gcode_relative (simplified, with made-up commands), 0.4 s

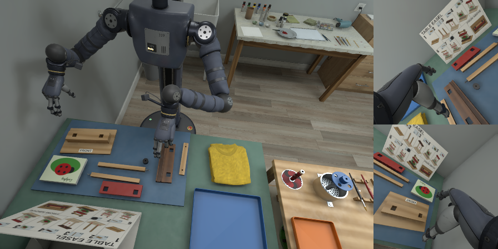R 486 -328 267, 0 0 -100, 100 0 0, 96, tips 15 -12 123, 23 105 124, 6 106 125, -10 40 72, -21 38 70. L 557 153 242, 0 0 -100, -100 0 0, 96, tips 15 12 123, 23 -106 124, 6 -106 125, -10 -40 66, -21 -39 59. Base. Camera 942 307 922, -60 -9 -80, -22 97 6

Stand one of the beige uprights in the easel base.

T1 G91 G1 X11.0 Y12.0 Z-11.2 A0.0 B0.0 C0.3 S84.3
T1 M100 (thumb) 0.2 9.8 0.9
T1 M100 (index) -0.1 -13.8 1.1
T1 M100 (middle) 0.6 -10.6 0.0
T1 M100 (ring) -0.1 1.0 -3.9
T1 M100 (little) 0.0 0.3 -3.2
